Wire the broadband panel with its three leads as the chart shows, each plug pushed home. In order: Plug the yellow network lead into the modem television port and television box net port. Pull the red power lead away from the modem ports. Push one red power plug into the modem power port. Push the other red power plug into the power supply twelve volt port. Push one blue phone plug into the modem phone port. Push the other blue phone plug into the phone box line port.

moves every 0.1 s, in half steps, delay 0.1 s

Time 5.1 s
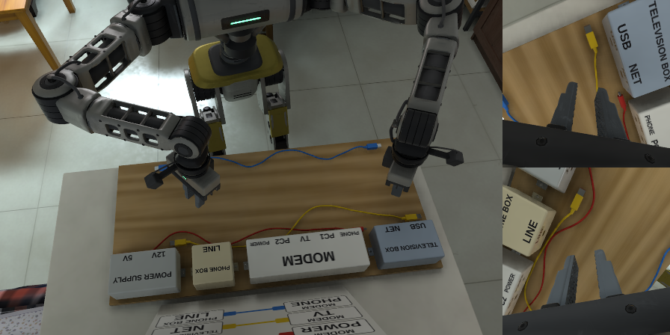C560 R462704343489599489430500572022e402652377 L580707352514599493455500411023e595644423

R475542463494552507500 L531536482497458493500
R474544465497552508500 L530536484497458493500
R477544468498550507500 L528536485497460493500
R481538473498544505500 L523532487499466492500
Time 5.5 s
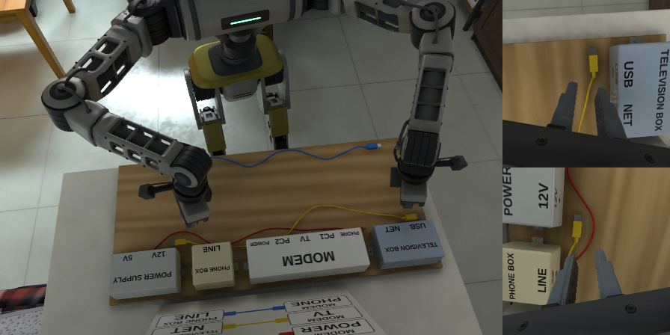C560 R457713335480598492464500593022e406656375 L587715348521598497486500401023e591648419

R487532482498534505500 L518526491500472494500
R491522488500524504500 L509518495500480496500
R496514495499514503500 L504512499499488498500
R497506499498506501500 L502506499
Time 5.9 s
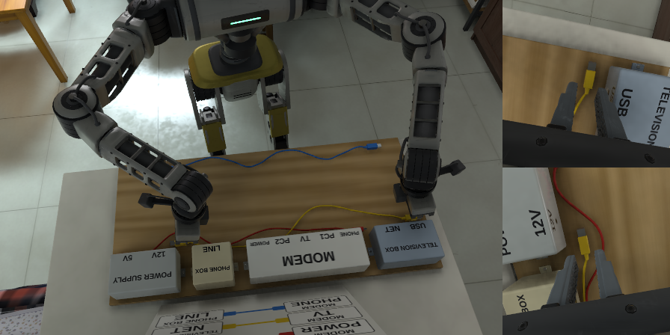C560 R454720331475597498490500600022e409659374 L591720346525597502508500400023e587652414

R500502500
R500500500500500500500
hold
R498502501 L502502499
R491514499 L507512497
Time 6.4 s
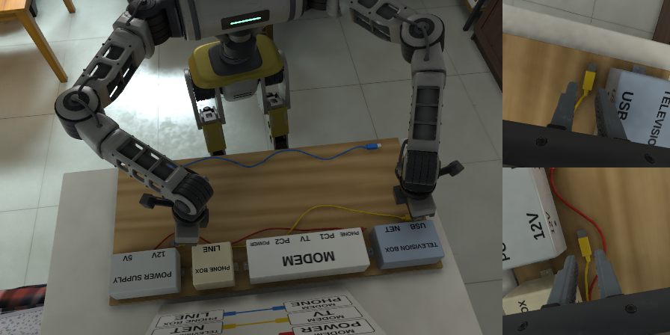C560 R453721330474597498493500600022e410660374 L591721346526597502510500400023e587653414

R486528497 L511526496500498500500
R488542496 L509540496
R493548498500498500500 L506546498
R498538501 L503538501
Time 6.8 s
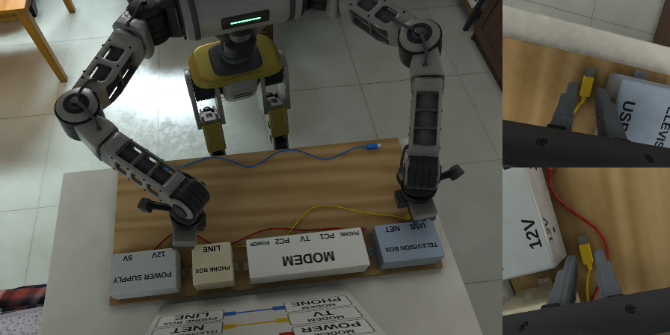C560 R451727330474597498493500600022e409662374 L593726345525597503511500401023e587656413

R500524500 L500524500
R500512500 L500510500
hold
hold
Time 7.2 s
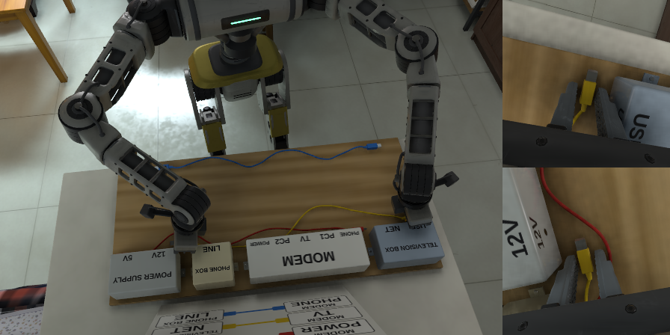C560 R451733330474597498492500600022e409665374 L593732345526597502511500401023e586659413

R500500500500500500478 L502500499500500500477
hold
hold
hold
